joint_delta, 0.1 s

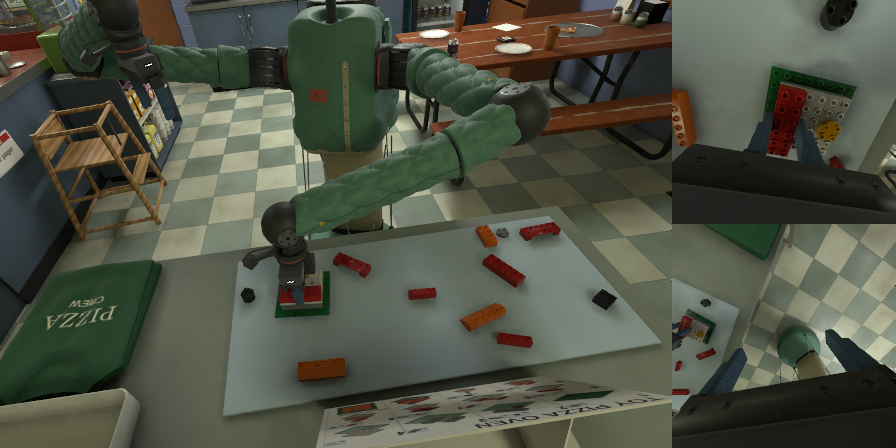R joints 115 65 -84 121 -65 109 -87, 577 -324 386, 0 0 -100, -52 -85 0, 110. L joints 100 29 -107 95 97 -77 -14, 816 46 58, 0 0 -100, -98 -20 0, 30. Torso joints 575. Base. Camera 1290 279 715, -72 -20 -66, -20 98 -8

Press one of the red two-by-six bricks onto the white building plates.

L500500500500500499500511 B500500500
